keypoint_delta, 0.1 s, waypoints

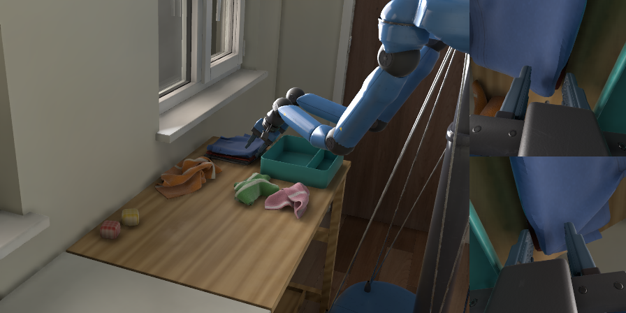R 159 810 2134, -48 87 13, -79 -50 35, 42. L 109 809 2016, -43 86 27, 79 50 -34, 42. Base. Camera 875, 2 39 92, 100 -4 0

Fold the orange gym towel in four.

R505490498501502499494496501 L504490499504502496497498499 B500499500
